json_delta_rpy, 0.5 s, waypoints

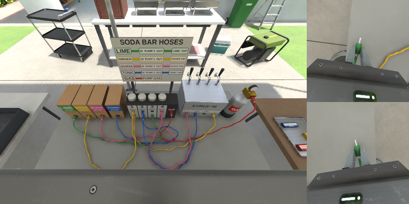R 115 -472 53, 6 -41 -91, -99 -13 -1, 16. L 84 415 55, 3 38 -92, 100 -7 1, 16. Base. Head 0 54. Camera 123 0 823, 58 0 -81, 0 -100 0

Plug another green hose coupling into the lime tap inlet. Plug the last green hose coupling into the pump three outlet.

{"right": {"position": {"x": 16.9, "y": 17.5, "z": 34.3}, "rotation": {"roll": 1.4, "pitch": -2.8, "yaw": 9.8}, "grip": 0.00}, "left": {"position": {"x": 19.1, "y": -28.6, "z": 30.4}, "rotation": {"roll": -8.6, "pitch": 0.1, "yaw": -7.8}, "grip": 0.00}}
